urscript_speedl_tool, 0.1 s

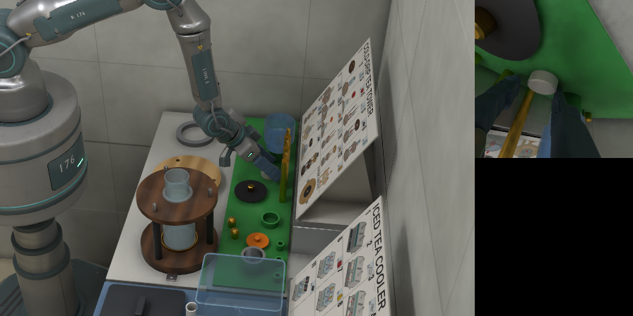R 109 1181 1454, 62 74 24, -35 0 94, 57. Base. Camera 1213, 1 63 78, 100 -2 0

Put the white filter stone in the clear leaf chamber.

speedl(in_tool([0.006, -0.001, 0.000, 0.00, 0.00, 0.00]), a=5)
rq_move(135)
set_base([0.000, 0.000, 0.00])
